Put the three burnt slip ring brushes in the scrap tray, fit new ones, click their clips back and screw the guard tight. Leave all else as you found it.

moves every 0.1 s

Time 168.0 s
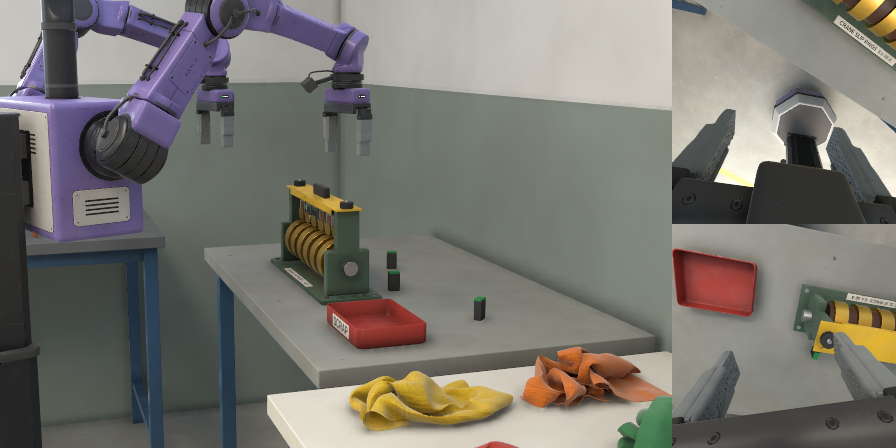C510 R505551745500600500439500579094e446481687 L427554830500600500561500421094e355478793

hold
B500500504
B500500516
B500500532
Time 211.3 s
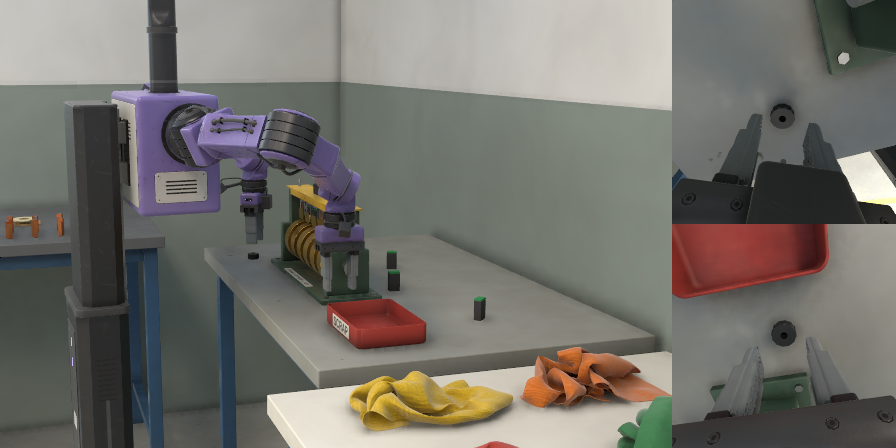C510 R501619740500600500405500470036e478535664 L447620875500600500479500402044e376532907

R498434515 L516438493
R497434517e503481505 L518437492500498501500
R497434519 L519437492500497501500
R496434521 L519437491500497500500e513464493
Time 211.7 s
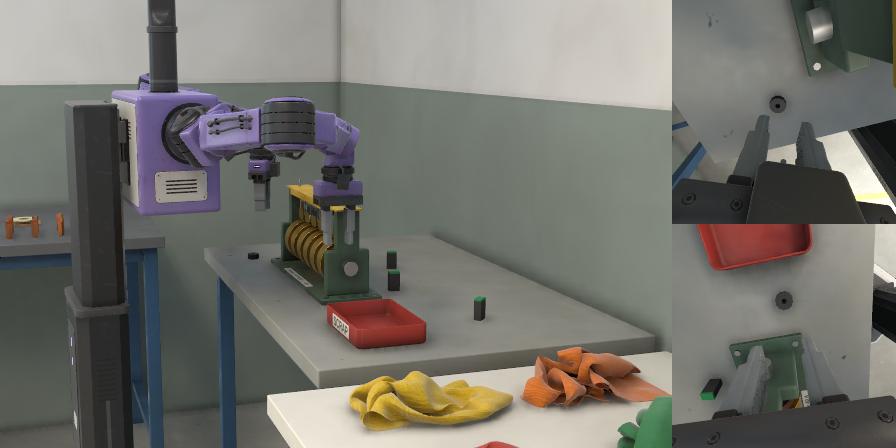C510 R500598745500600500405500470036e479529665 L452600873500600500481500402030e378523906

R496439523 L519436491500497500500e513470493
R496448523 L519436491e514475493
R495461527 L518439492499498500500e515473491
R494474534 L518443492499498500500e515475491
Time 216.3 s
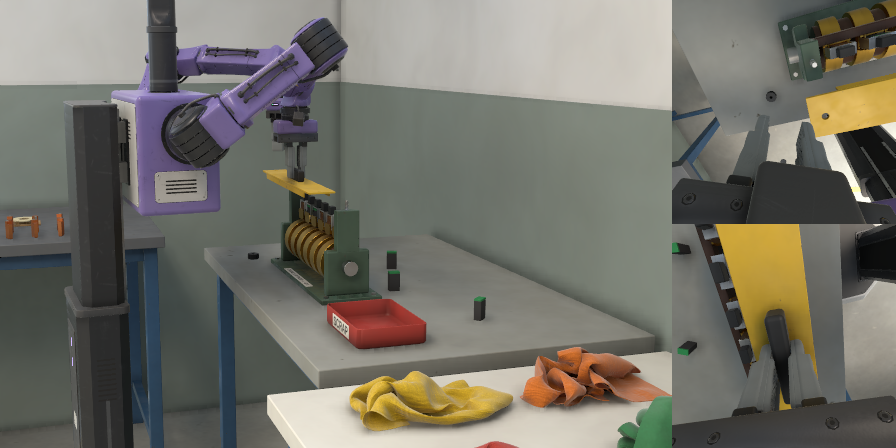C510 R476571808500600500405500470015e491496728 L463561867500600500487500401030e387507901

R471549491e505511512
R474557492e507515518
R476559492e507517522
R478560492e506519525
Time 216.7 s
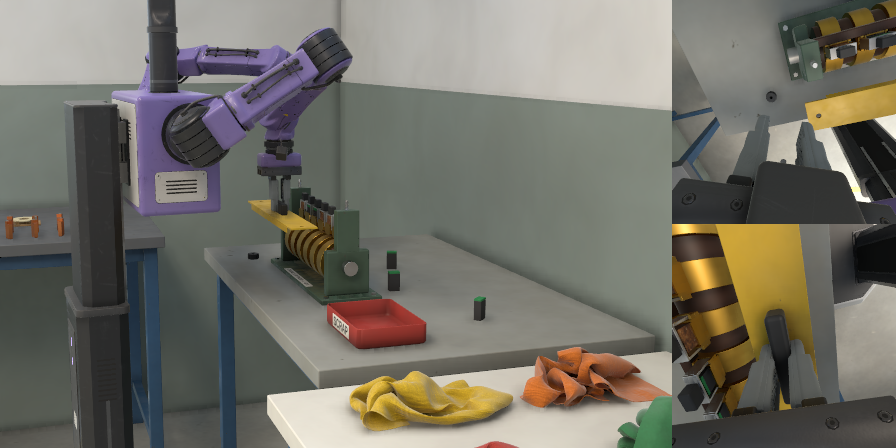C510 R466593805500600500405500470015e493501734 L464561867500600500487500401030e387507901

R478560492e505521528
R479560492e503523530
R480559493e501525532
R484554494e500526529
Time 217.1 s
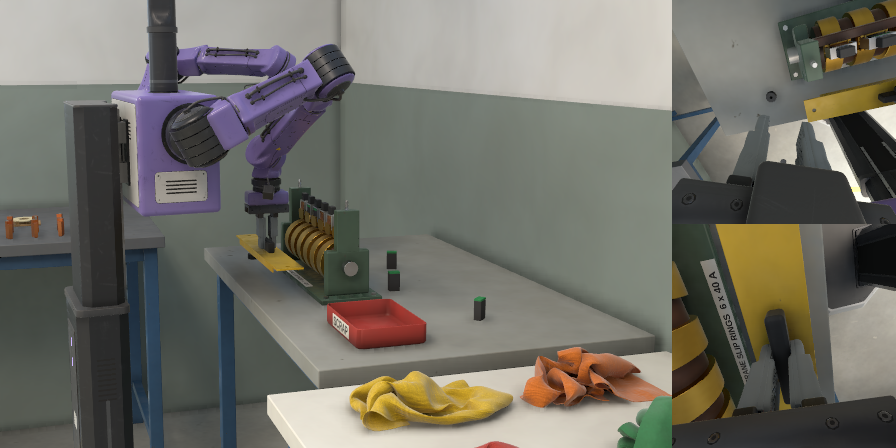C510 R458614803500600500405500470015e495509744 L463561867500600500487500401030e387507901

R489547496e500525525
R495535498e500521518
R498525499
R500515500
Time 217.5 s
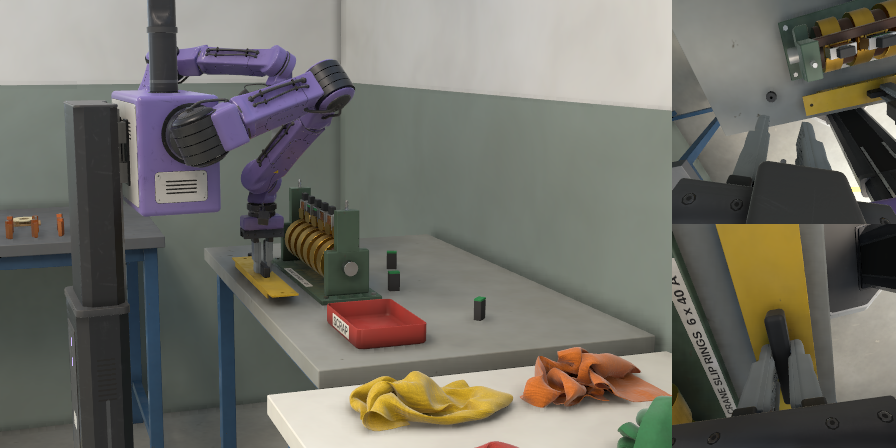C510 R456626802500600500405500470015e495517751 L464561867500600500487500401030e387507901

R500508500
hold
hold
R500500500
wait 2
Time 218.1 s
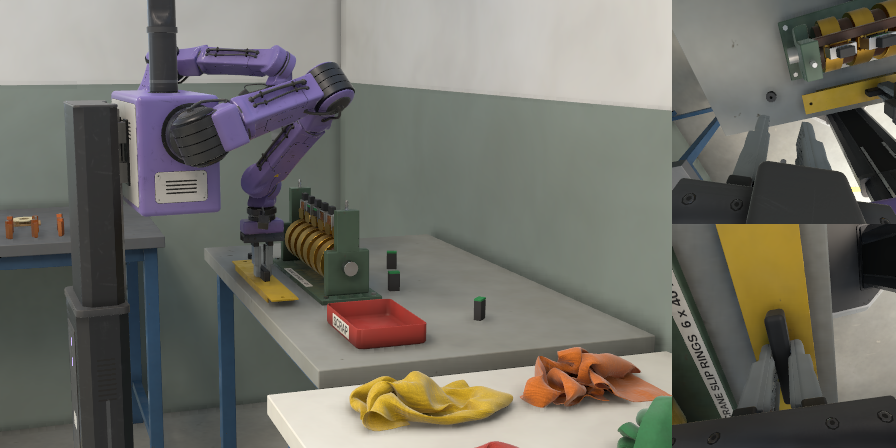C510 R456628802500600500405500470015e495518752 L463561867500600500487500401030e387507901

R500500500500500500521
hold
hold
hold
R500495499
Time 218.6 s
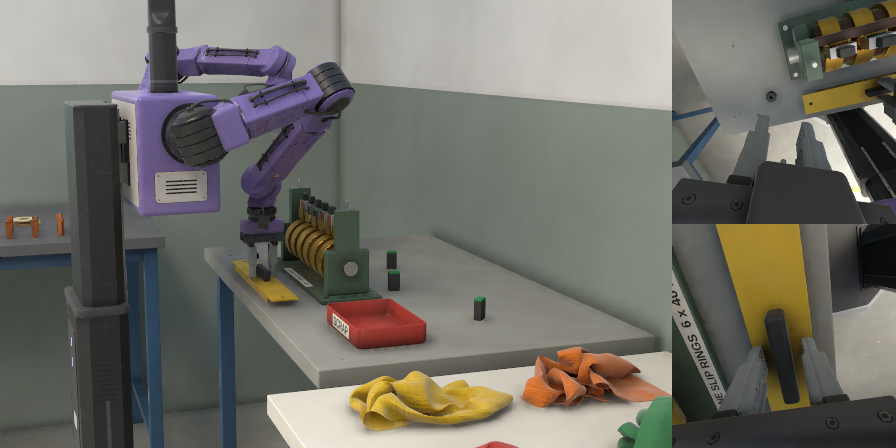C510 R456628802500600500405500470036e495518753 L463561867500600500487500401030e387507901

R500486499
R503473497
R507460492e502475473
R515451484500500500497e504472457 L500495499
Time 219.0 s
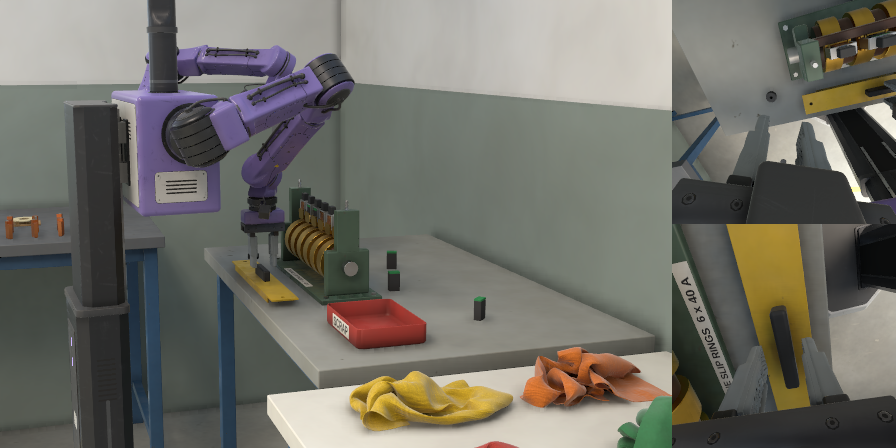C510 R457620801500600500405500470036e495512748 L463561867500600500487500401030e387507901

R523450474e505472443 L501488497500501500500
R529451467e503475434 L505486488500505500500
R532453463e500480428 L512490475500511500500
R533454461e495485426 L519501460500517500500
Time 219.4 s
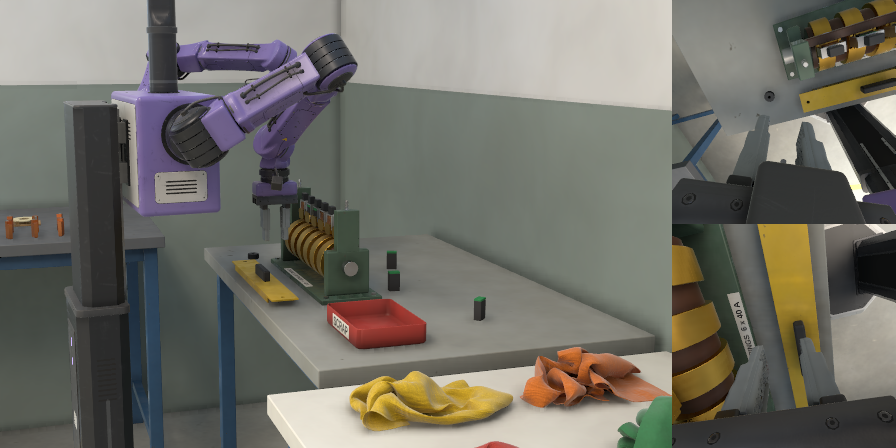C510 R466603791500600501405500470033e496503726 L465557864500600500482500402030e389504899

R534456461e490490426 L525511449500522500500
R535456460e485495429 L528519443500525500500
R535456461e482500431 L529522440500527500500
R535457460e479505435 L529523439499527500500
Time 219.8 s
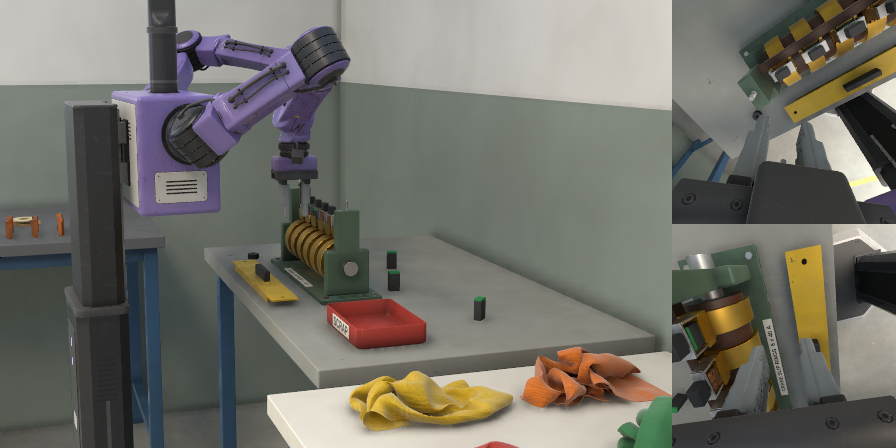C510 R478587777500600501405500470033e491501700 L474562845500600501455500411030e406498892

R535460460e477510441 L528523439499527500500
R537466458e478517446 L529522439499527500500
R540475455 L529522439499527499500
R543484452 L529522439499527499500
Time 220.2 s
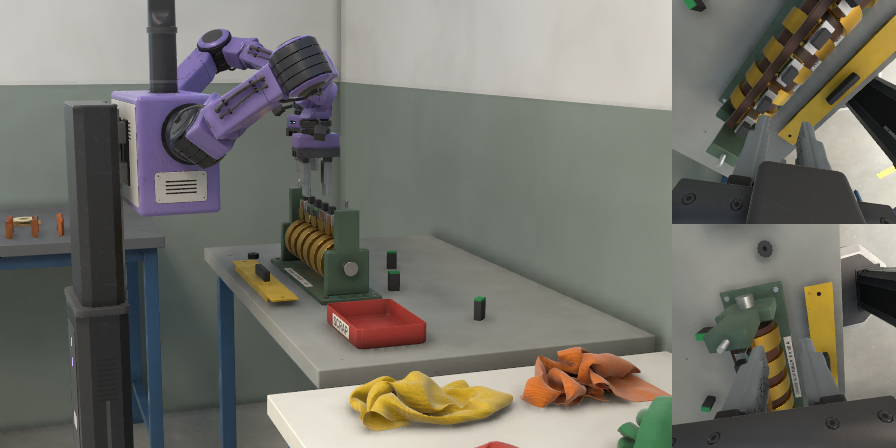C510 R489575764500600501405500470033e482506679 L482569826499600501431500428030e426498881

R545491450 L529523439499527499500e552517462
R544494450 L528522441499526499500e548521461
R542496453 L527521445499524499500e543524461
R535498461 L523517454499520499500
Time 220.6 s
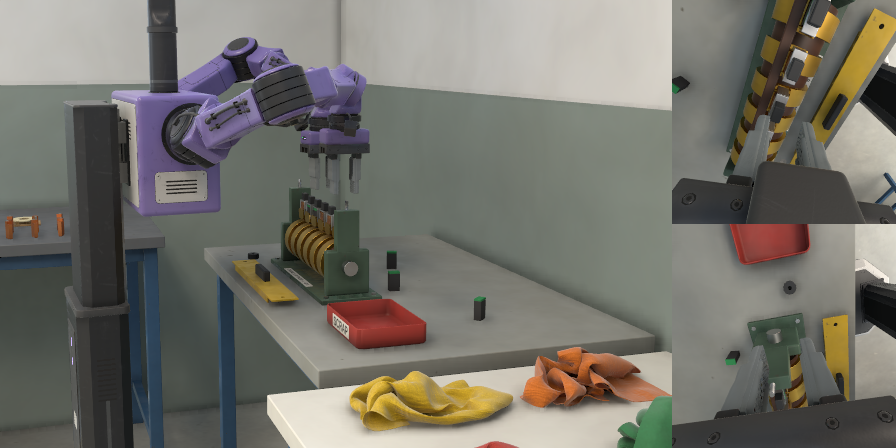C510 R505571745500600501405500470033e476518666 L493578802499600500410499456030e443504867

R526499471 L516513467500515499500
R515499482 L510507480500509499500
R507499492
hold
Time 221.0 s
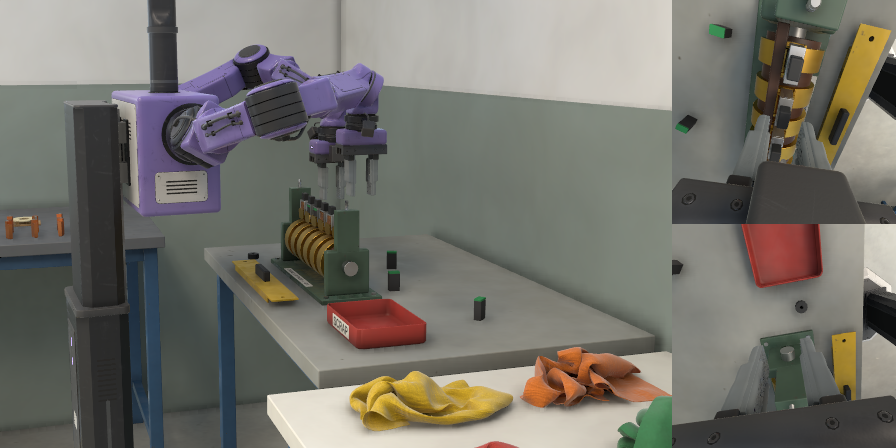C510 R512571737500600500405500470033e473523663 L497581793499600501405500469030e449508859

L500500501
hold
hold
L500506500
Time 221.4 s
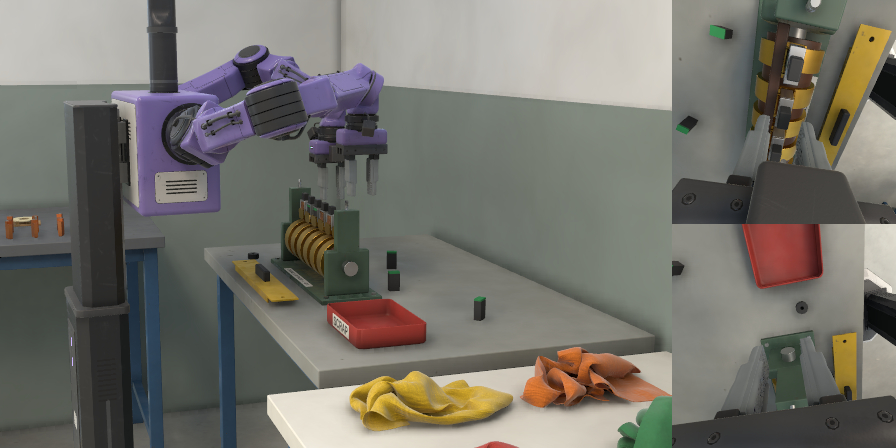C510 R512571737500600500405500470033e473523663 L497581793500600500405500469030e449508859

L500512500500501500500
L499518500
L500518500
L500514500e503509503
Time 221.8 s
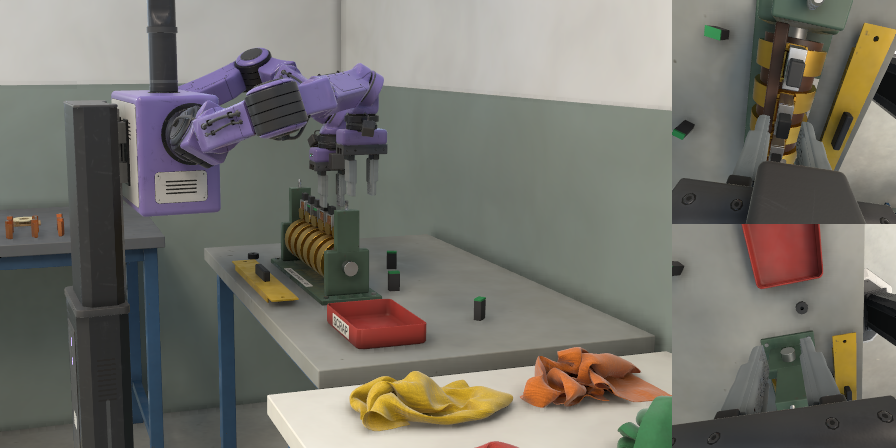C510 R512571737500600500405500470033e473523663 L497586793500600500405500470030e450510859

L500509500
hold
hold
hold
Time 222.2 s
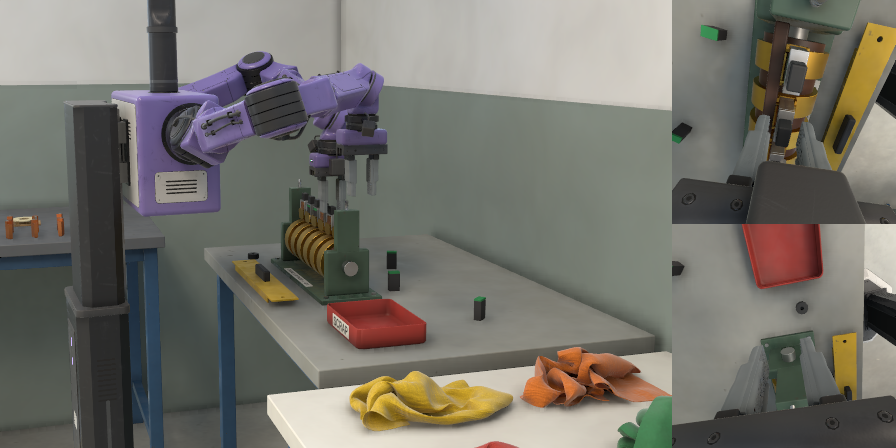C510 R512571737500600500405500470033e473523663 L497589793500600500405500470030e451512859

L500500500499500500470
hold
hold
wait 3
L500495501
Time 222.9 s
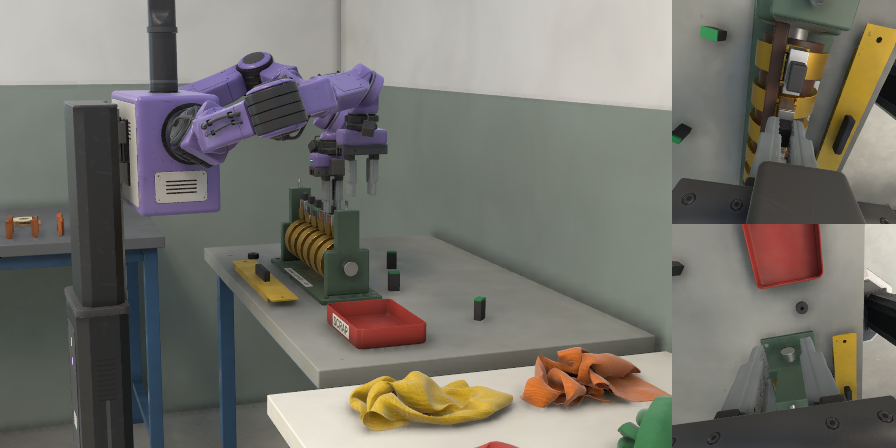C510 R512571737500600500405500470033e473523663 L497589793500600500405500470011e451512859

L500490501
L500483501
L499480500
L499470501
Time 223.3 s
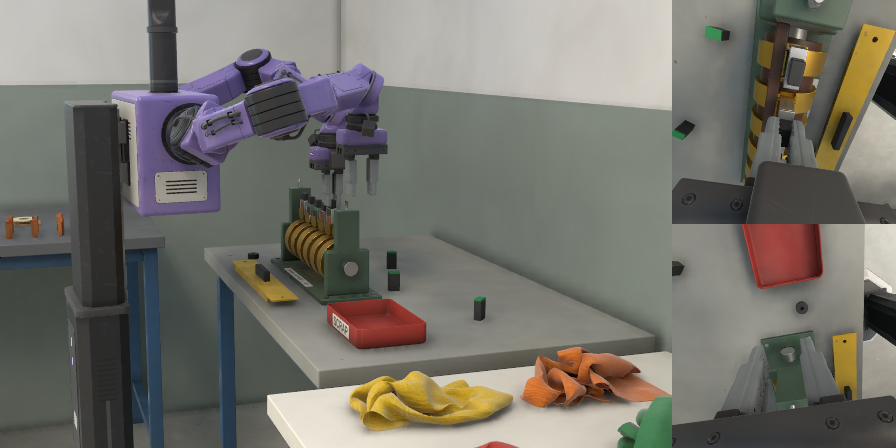C510 R512571737500600500405500470033e473523663 L497584793500600499405500470011e450509860

L499460504e490483502
L496458516e485483512
L492464530e479486524
L488476548e473491536
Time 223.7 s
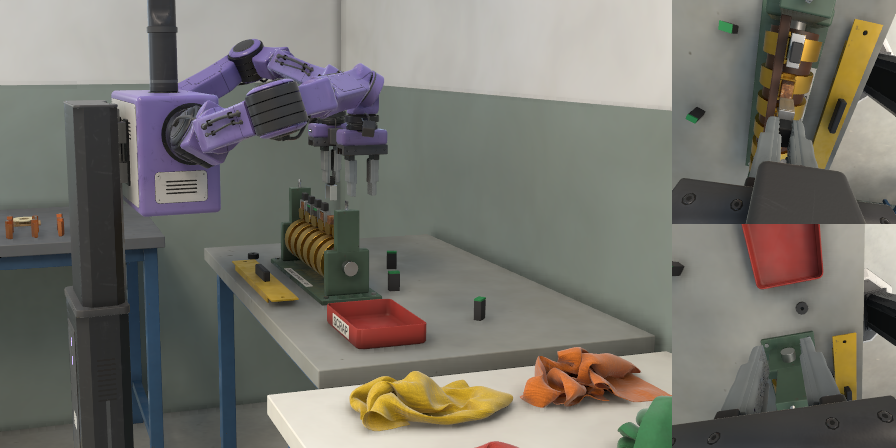C510 R512571737500600500405500470033e473523663 L496571797500600499405500470011e445504864

L485485560e468496544
L483491566e464501547
L482493568e462504546
L482494568e460507543
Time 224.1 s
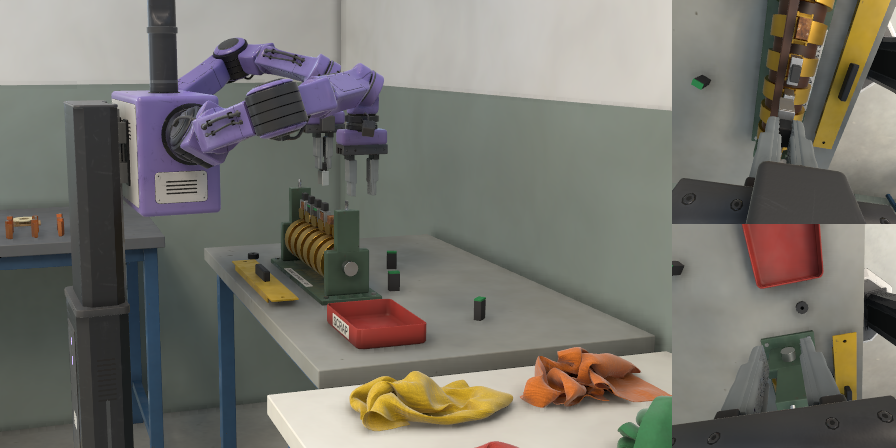C510 R512571737500600500405500470033e473523663 L491566819500600499405500470011e433503880

R500499500 L483493568e459509539
R499493502 L483494568e458512535
R498486506500500500497 L483495568e458514531
R494485518 L482496568e458516528
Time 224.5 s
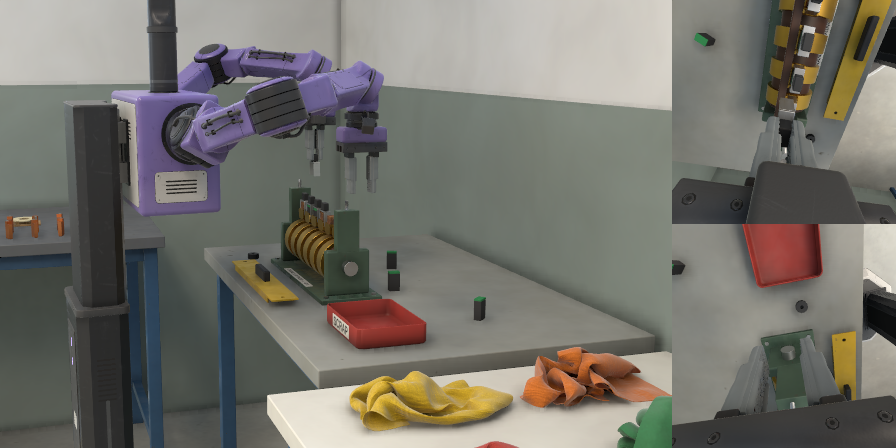C510 R512569738500600500405500470033e474521663 L486564843500600499405500470011e418507893

R490490532 L483498567e459517524
R486500547 L484504561e464518520
R484508557 L487512553e471519516
R483513562e526470548 L490528542e478522514
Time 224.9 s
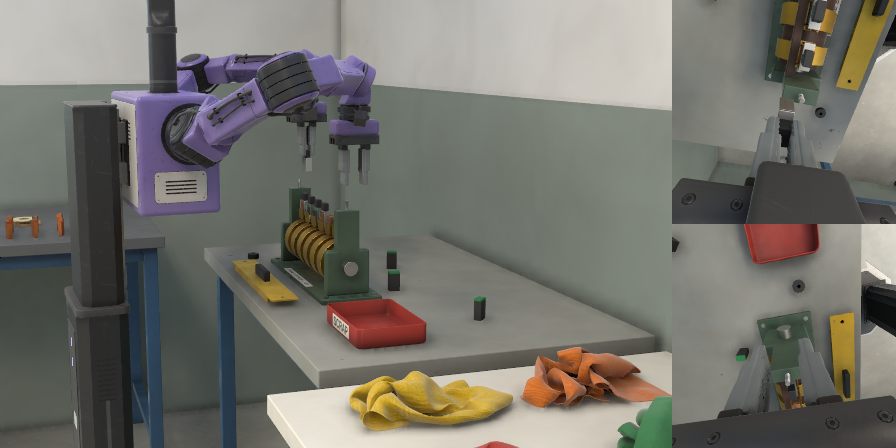C510 R509567749500600499405500470030e479510673 L481564862500600499405500470011e405514901

R482515564e526475554 L493543532501500500500e484525512
R481517564e524479557 L494556524e489528511
R481517563e521483560 L494562521e491528509
R482518561e518489560 L494565519e493527508
